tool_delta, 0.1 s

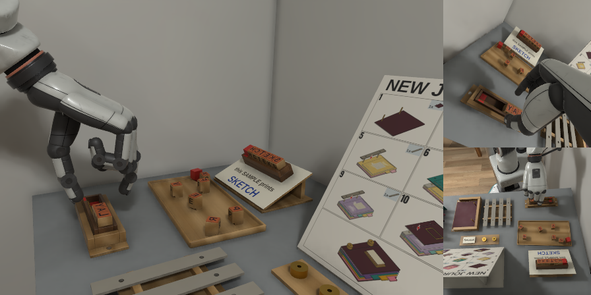R -192 217 524, -1 100 0, 88 1 47, 34, tips 21 27 176, 21 103 178, 9 62 100, -14 57 87, -31 56 80. Base. Camera 295, 0 27 96, 100 -2 0

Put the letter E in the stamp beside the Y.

R499524489500500494501t500501500i500501500m500500503r500501505l500500502 B500500500
